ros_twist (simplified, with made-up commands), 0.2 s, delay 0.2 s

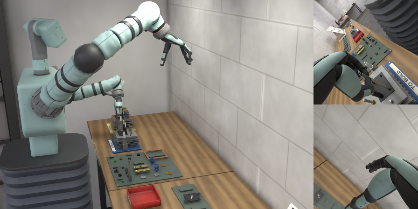R 484 -282 1465, 0 0 -100, 100 0 0, 81, tips 13 -10 103, 18 89 104, 3 90 105. L 350 387 1037, -3 -7 -100, -3 100 -7, 0, tips 14 -30 91, 16 -45 92, 5 -37 57. Base. Camera 85 -1639 1756, 22 93 -30, 97 -24 -3

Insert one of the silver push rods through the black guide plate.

right_twist: {linear: {x: 0.000, y: 0.000, z: 0.000}, angular: {x: 0.00, y: 0.00, z: 0.00}}
right_gripper: {position: 0.081}
right_thumb: {thumb_x: 0.000, thumb_y: 0.000, thumb_z: 0.000}
right_index: {index_x: 0.000, index_y: 0.000, index_z: 0.000}
right_middle: {middle_x: 0.000, middle_y: 0.000, middle_z: 0.000}
left_twist: {linear: {x: 0.000, y: 0.001, z: -0.016}, angular: {x: 0.00, y: 0.00, z: 0.00}}
left_gripper: {position: 0.000}
left_thumb: {thumb_x: 0.000, thumb_y: 0.000, thumb_z: 0.000}
left_index: {index_x: 0.000, index_y: 0.000, index_z: 0.000}
left_middle: {middle_x: 0.000, middle_y: 0.000, middle_z: 0.000}
cmd_vel: {linear: {x: 0.000, y: 0.000}, angular: {z: 0.00}}
